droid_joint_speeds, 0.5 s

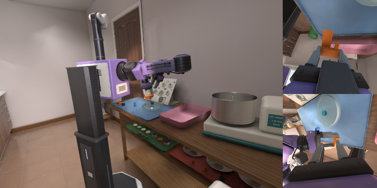R joints 127 82 55 130 93 67 43, 424 -196 265, 19 54 -82, -28 -77 -57, 40. L joints 92 6 73 77 -24 -70 121, 412 -149 174, -42 -49 -76, 75 -66 1, 57. Torso joints 802. Base. Camera -638 -767 463, 81 54 -22, 54 -84 -7

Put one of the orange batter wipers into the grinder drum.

[0.00, 0.00, 0.00, 0.00, 0.00, 0.00, -0.01, 0.58, -0.06, 0.25, 0.11, 0.24, -0.05, 0.52, 0.09, 0.50, 0.000, 0.000, 0.000, 0.000]
